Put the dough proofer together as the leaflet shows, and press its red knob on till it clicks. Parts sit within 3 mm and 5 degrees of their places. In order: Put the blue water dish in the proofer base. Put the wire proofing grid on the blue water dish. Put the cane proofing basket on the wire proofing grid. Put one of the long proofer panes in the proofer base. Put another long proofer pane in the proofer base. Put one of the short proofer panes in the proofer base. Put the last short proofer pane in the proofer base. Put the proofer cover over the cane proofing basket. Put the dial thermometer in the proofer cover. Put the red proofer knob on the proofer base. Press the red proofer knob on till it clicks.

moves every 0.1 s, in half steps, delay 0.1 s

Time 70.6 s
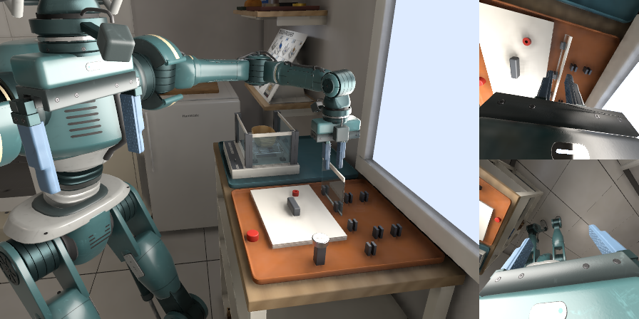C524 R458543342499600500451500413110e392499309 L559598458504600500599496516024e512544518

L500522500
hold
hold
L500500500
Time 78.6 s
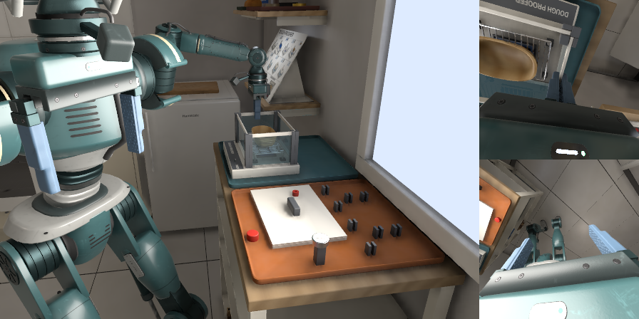C524 R458543342499600500451500413110e392499309 L514594559501600500485500599007e441524553

hold
hold
hold
L500484500
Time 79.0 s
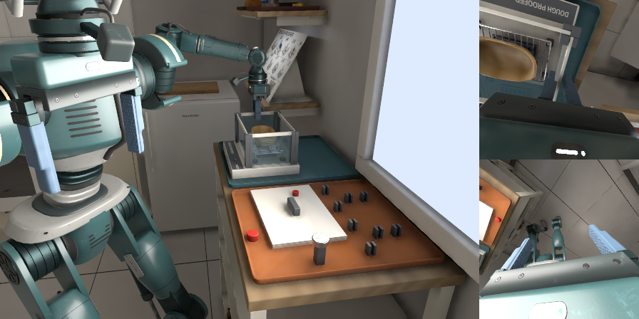C524 R458543342499600500451500413110e392499309 L514594559501600500485500599018e441524553

L500466500
L502454496500502500500e494498499
L503454486500506500500
L507460463500514500500
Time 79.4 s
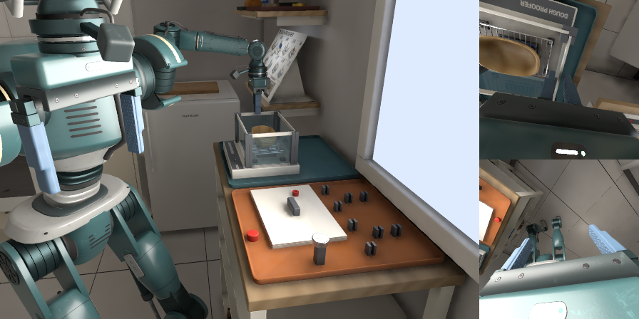C524 R458543342499600500451500413110e392499309 L515587558501600500486500599018e440523553

L508468439500524500500
L512480417500532500500
L517488404500536500522
L517494400500538500500
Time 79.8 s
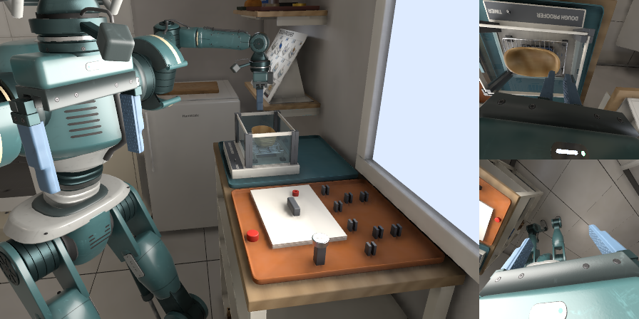C524 R458543342499600500451500413110e392499309 L516581545501600500504500600018e441522552

L517498400498538500500
L515502402498538500500
L517504400500538500500e555520503
L517506400500538500500
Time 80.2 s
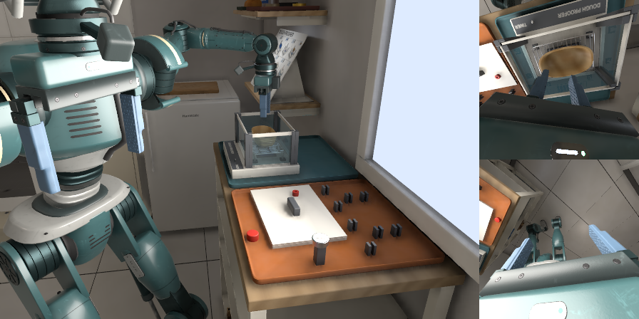C524 R458543342499600500451500413110e392499309 L520581524501600500532500595040e449523553

L517506400498538500500
L517508400498538500500
L517508400500538500500
L517510400500538500500
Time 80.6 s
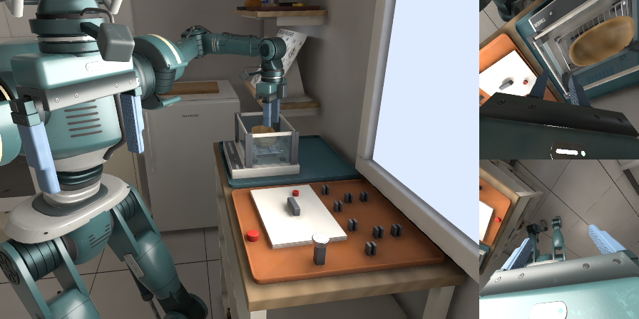C524 R458543342499600500451500413110e392499309 L523582503501600499556500583040e463527552

L517512400500538500500
L517514400498538500500
L515514402498538500500
L515516400500540500500
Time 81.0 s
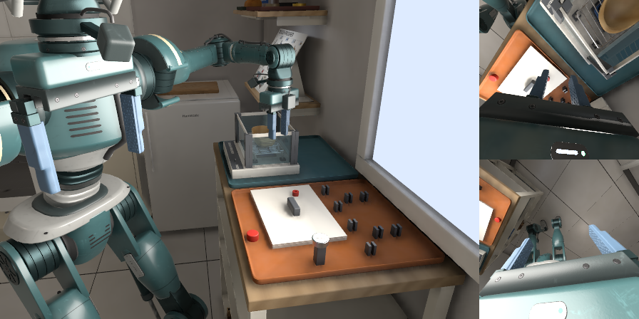C524 R458543342499600500451500413110e392499309 L526585482501600499577500564040e482533546

L515520400500540500500
L517526400500538500500
L517530402500536500500
L516538406500536500500e564536426
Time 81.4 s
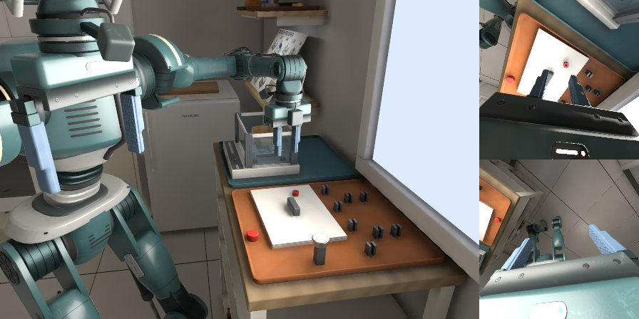C524 R458543342499600500451500413110e392499309 L530589461500600499592500540040e500542533

L514546416498532498500e548528435
L510552435498526498500
L506554455500518500500
L504544478500508500500
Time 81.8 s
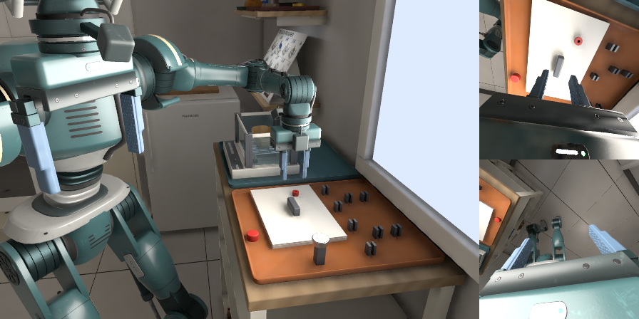C524 R458543342499600500451500413110e392499309 L532599445500600499598500519040e511549519

L501530492
L500516500
hold
hold
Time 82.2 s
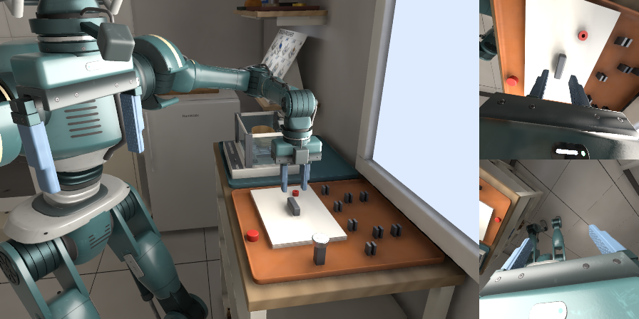C524 R458543342499600500451500413110e392499309 L532605443500600499599500517040e512552516

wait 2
L502512500500502500500
L502528502
L502542502
L500546502
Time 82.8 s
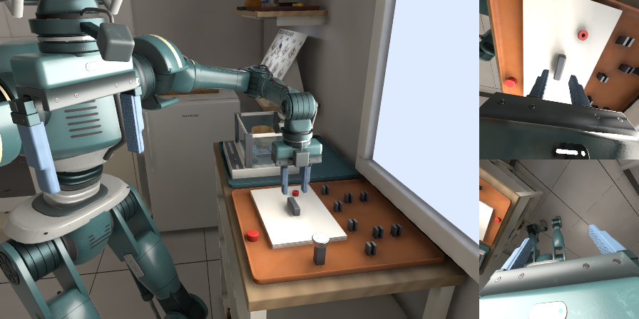C524 R458543342499600500451500413110e392499309 L533607443500600499599500517040e512553516

L500544500
L500538500
L500528500
L500518500
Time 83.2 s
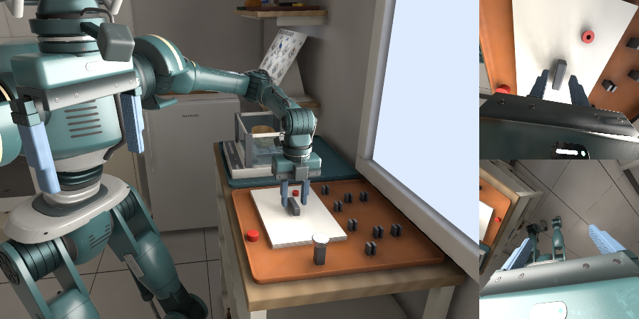C524 R458543342499600500451500413110e392499309 L533616443500600499599500517040e511556515

L500510500
L500504500
hold
L500500500500500500470
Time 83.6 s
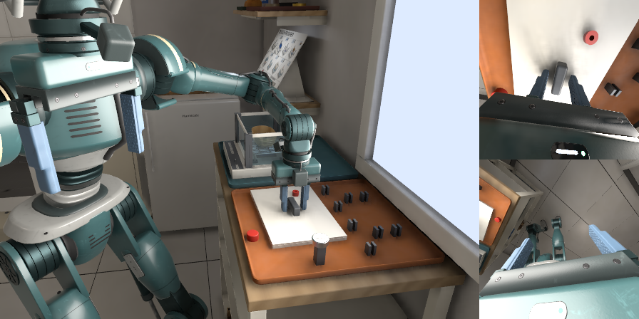C524 R458543342499600500451500413110e392499309 L533619443500600499599500516040e511557515

hold
hold
hold
hold
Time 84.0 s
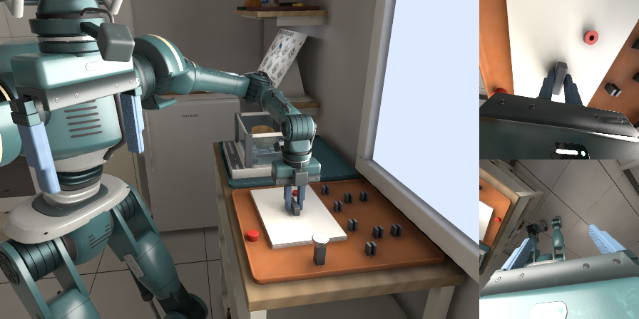C524 R458543342499600500451500413110e392499309 L533619443500600499599500516018e511557515

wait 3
L500484500
L500462502
L500430504
L499406508
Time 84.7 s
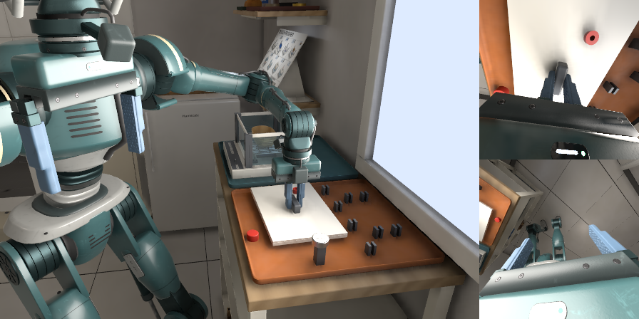C524 R458543342499600500451500413110e392499309 L533616443500600499599500517018e511556516

L496394520
L495394533
L492402549
L490410565
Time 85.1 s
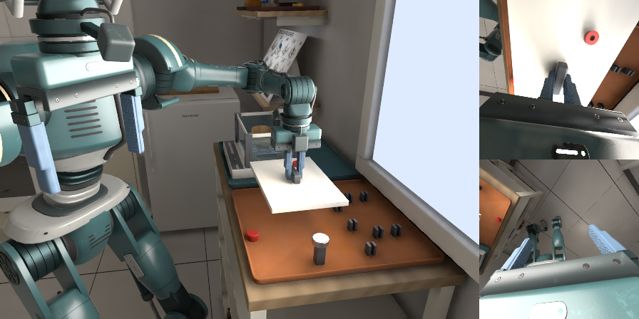C524 R458543342499600500451500413110e392499309 L532595448501600499599500516018e510549520

L485428580
L484440592
L483456598
L483470604
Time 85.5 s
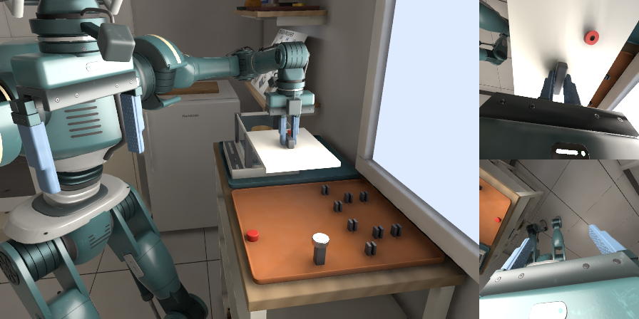C524 R458543342499600500451500413110e392499309 L529579464501600499599500516018e501541532

L482484608
L482490612
L482496610e396472550
L482500610e399476537
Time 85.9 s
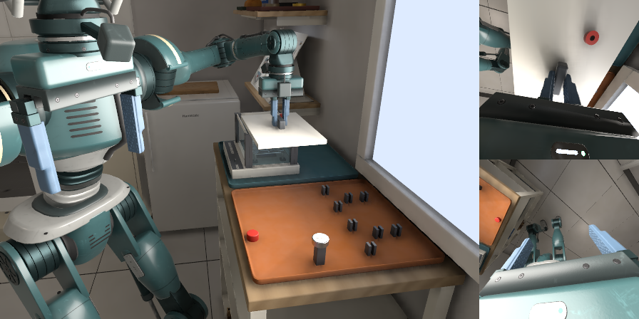C524 R458543342499600500451500413110e392499309 L526575486501600499599500516018e481533546

L482502610e404480527
L480502610502502500500
L482502608
L484504606
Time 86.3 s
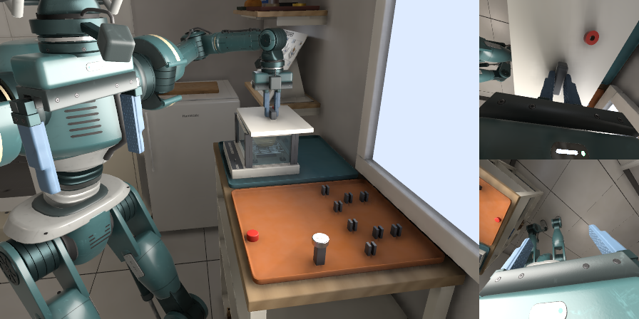C524 R458543342499600500451500413110e392499309 L522576509501600499599499515018e461528552

L486508590
L488510571
L492512543
L496514520
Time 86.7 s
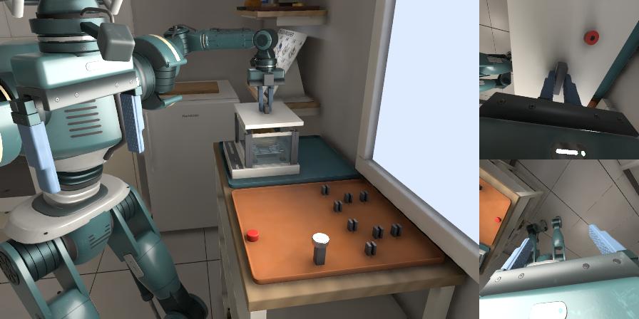C524 R458543342499600500451500413110e392499309 L519578528501600499599499515018e448526553

hold
hold
hold
hold
hold
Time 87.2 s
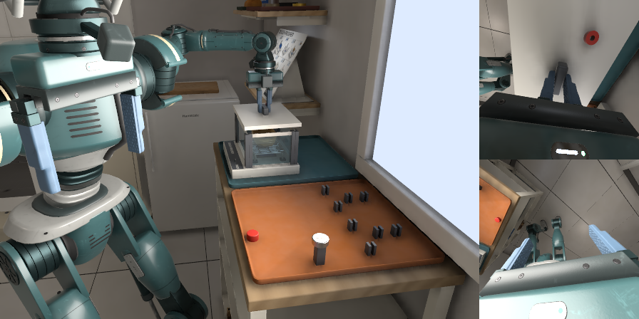C524 R458543342499600500451500413110e392499309 L519580531501600500599499515018e447526553

L500502498
L500506498
L500510498
L500510500500502500500
L500510500
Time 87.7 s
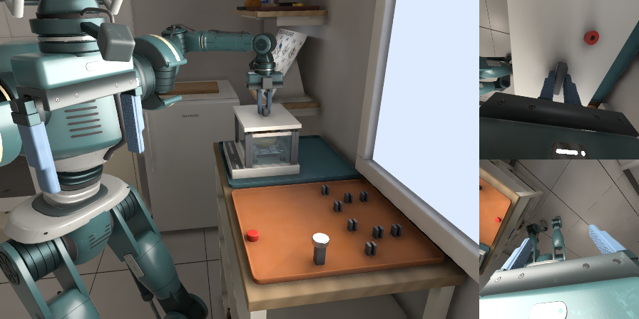C524 R458543342499600500451500413110e392499309 L519581531501600500599499515018e447526553

L500510498
L500510498
L500510500
L500510500
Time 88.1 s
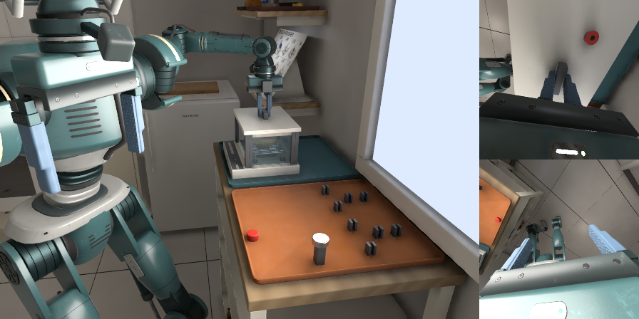C524 R458543342499600500451500413110e392499309 L519583530501600500599499514018e447526553

L500510500
L500506500
hold
L500500500
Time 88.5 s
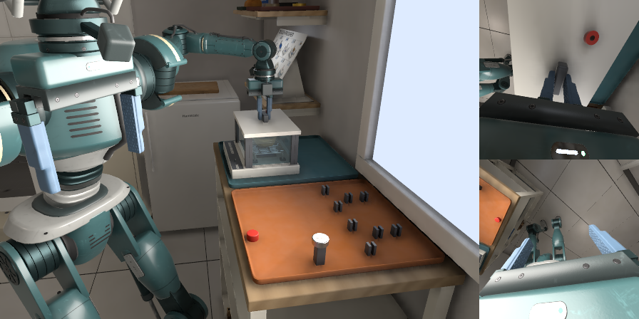C524 R458543342499600500451500413110e392499309 L519586530501600499599499514018e447526553

hold
L500500500500500498516
hold
hold
L500500500500500500500
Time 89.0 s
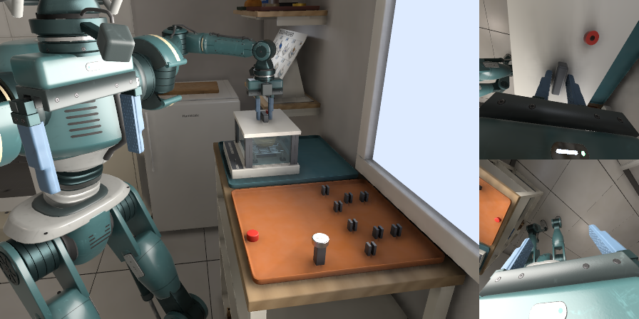C524 R458543342499600500451500413110e392499309 L519586530501600499599499514033e447526553

hold
hold
L500486500
L500470498e502504500
L501458486e504508502
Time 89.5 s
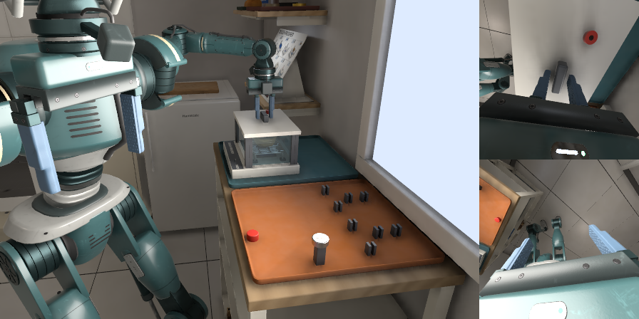C524 R458543342499600500451500413110e392499309 L519584530501600499599499514034e447526553

L505458469e516504501
L510470439e538502499
L514484410500500502518
L516496394
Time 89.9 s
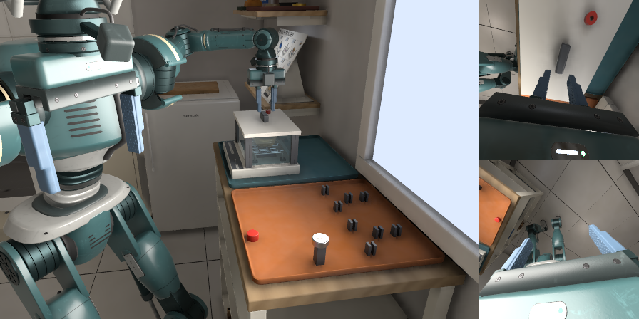C524 R458543342499600500451500413110e392499309 L520576521501600499599499514034e450527553

L518504390
L518510390
L518512390
L516514390
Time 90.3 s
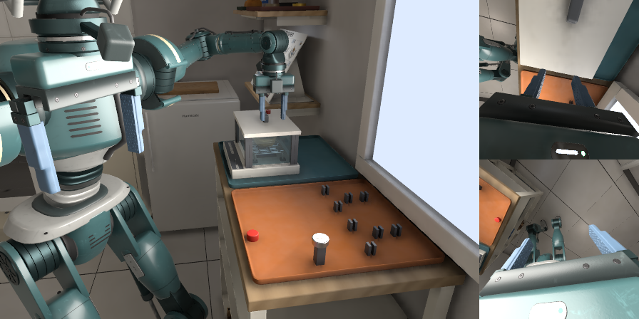C524 R458543342499600500451500413110e392499309 L524577498501600500599499514052e467529551

L516514390
L518516390
L518518394
L516520392
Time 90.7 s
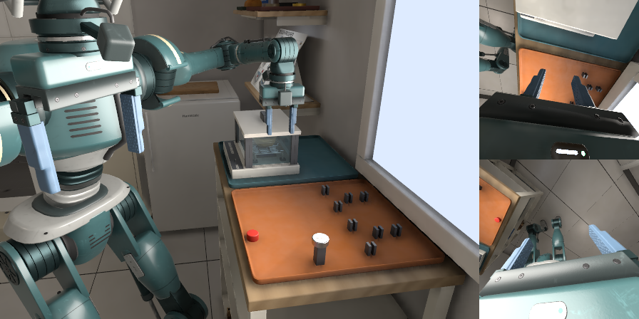C524 R458543342499600500451500413110e392499309 L527580475501600500599500514052e488536542

L516520392500500500500e585532424
L516520394
L518518392
L516520392
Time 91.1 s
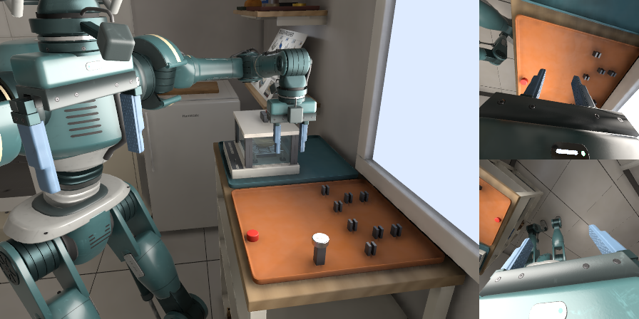C524 R458543342499600500451500413110e392499309 L530584453500600500599500514052e507543526

L516520392
L516522392
L518522394
L518522394
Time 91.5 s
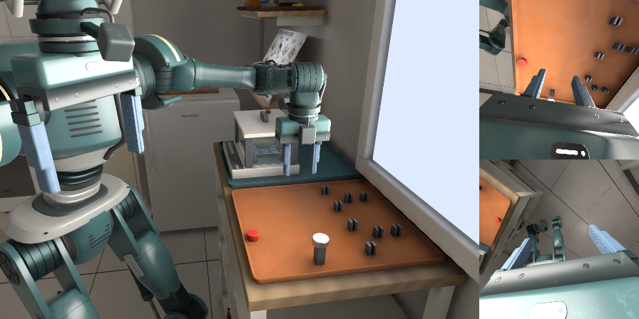C524 R458543342499600500451500413110e392499309 L534589430500600500599500515052e518549505

L516522394
L516524394
L517524398e509500401
L514524414
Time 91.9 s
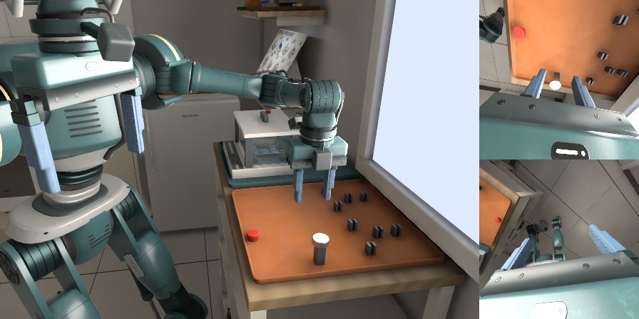C524 R458543342499600500451500413110e392499309 L537594408499600500599501515052e523552483

L512520435
L508518461
L505516484
L502510496
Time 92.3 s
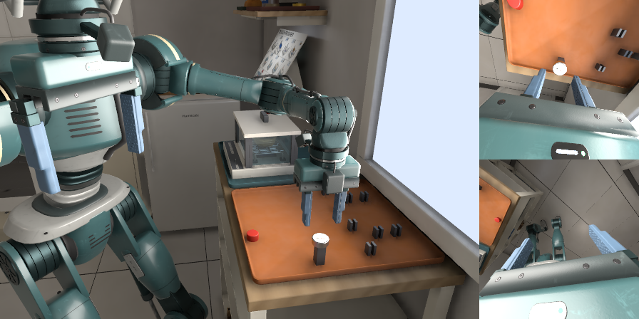C524 R458543342499600500451500413110e392499309 L539598396500600500599500515052e523552469

L500504500
hold
hold
hold
L500510500502500500500
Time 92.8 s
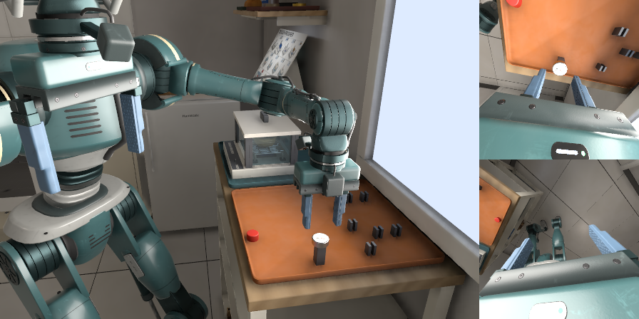C524 R458543342499600500451500413110e392499309 L539599396500600499599500514052e523553469

L500520502504500498500
L500532502506500495500
L502536502506500495500
L502536502
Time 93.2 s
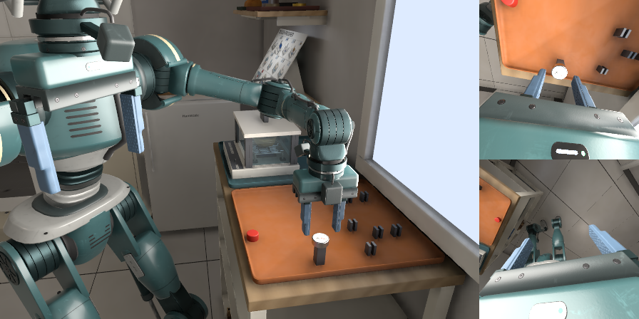C524 R458543342499600500451500413110e392499309 L539603396502600502599498514052e522554468

L500532502
L500524500
L500516500
hold
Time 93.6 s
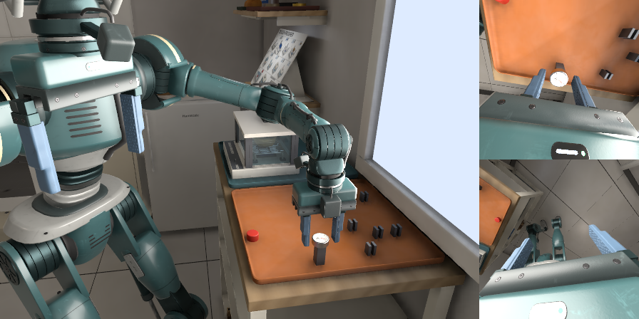C524 R458543342499600500451500413110e392499309 L540609396502600503599497515052e521557468

hold
L500500500500500500478
hold
hold
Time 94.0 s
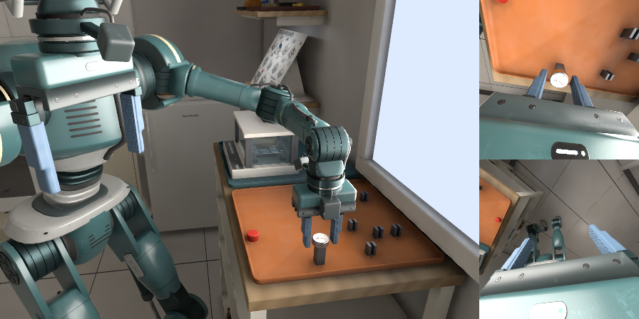C524 R458543342499600500451500413110e392499309 L539610396502600503599497515042e521557468

hold
L500500500500500500494
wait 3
L500484500
L500468498
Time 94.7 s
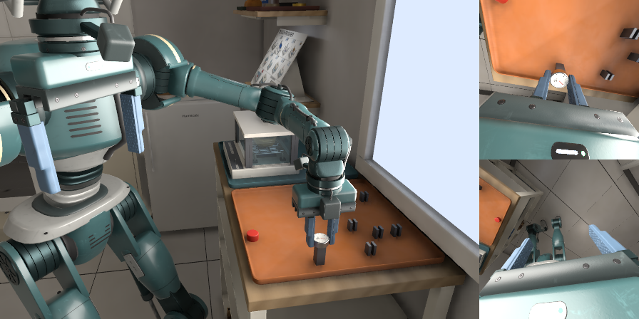C524 R458543342499600500451500413110e392499309 L539610396502600503599497514032e521557468

L500450498
L498438498
L496426504
L495420514
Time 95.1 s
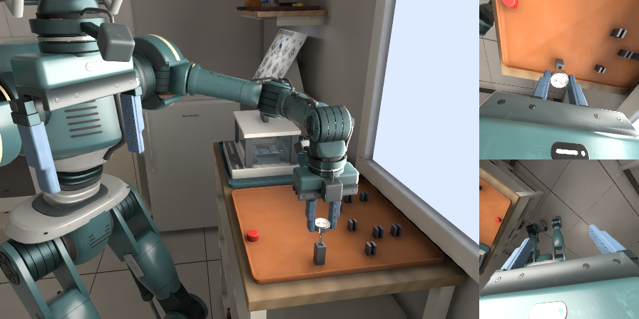C524 R458543342499600500451500413110e392499309 L539599396503600503599497514032e522554467

L494420539e509458537
L492424565500500500500e510444565
L490432587e506434588
L489446597e497450599
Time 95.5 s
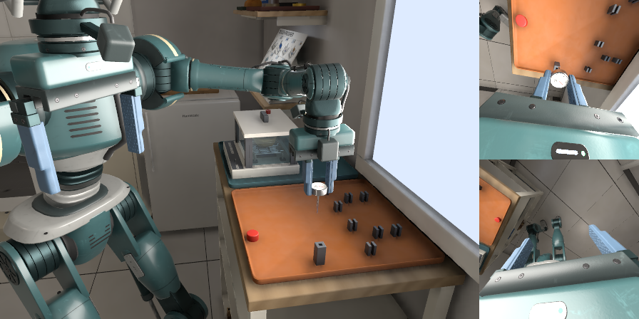C524 R458543342499600500451500413110e392499309 L538582406503600503599496514032e524545475

L487460602500500502500e489472597
L488468606
L488472610500500502500
L488476610
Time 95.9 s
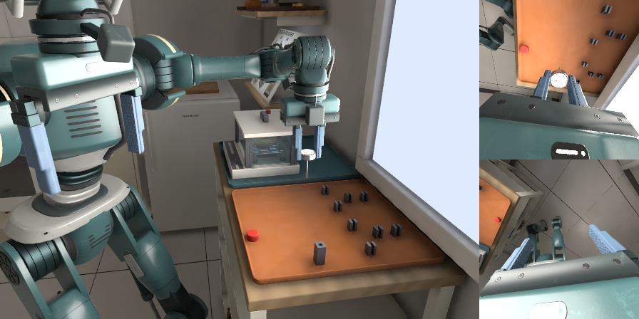C524 R458543342499600500451500413110e392499309 L535574427503600502599496514032e522537495

L490482609500500502500
L490486611
L488486612500500502500
L488488610
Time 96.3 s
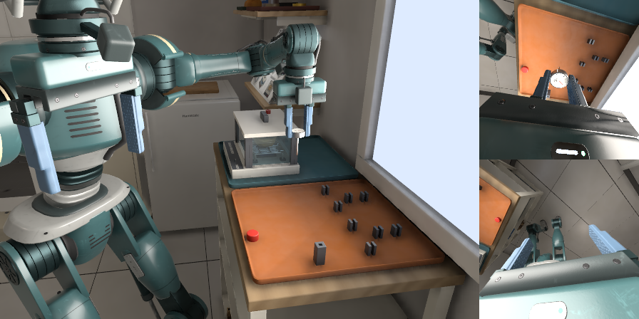C524 R458543342499600500451500413110e392499309 L533570450503600502599497514032e514537516

L488490612
L488492612500500500500
L488492612498500500500
L490494611
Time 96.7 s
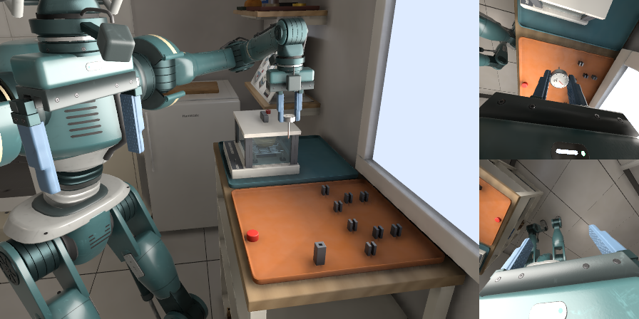C524 R458543342499600500451500413110e392499309 L531568474503600501599497514032e499536534

L490494609
L490494609
L488494610500500502500
L488494612
